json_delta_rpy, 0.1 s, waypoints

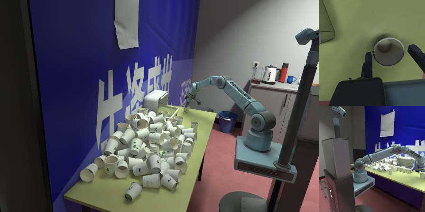R 630 -458 74, 34 1 -94, 2 -100 -1, 72. Base. Camera 270 1438 743, 29 -90 -34, -94 -33 6

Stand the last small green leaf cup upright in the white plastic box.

{"arm": {"position": {"x": 4.2, "y": -1.1, "z": -9.9}, "rotation": {"roll": -0.1, "pitch": -0.1, "yaw": 0.0}}, "base": {"forward": 0.0, "left": -0.3, "turn_left": 0.0}}
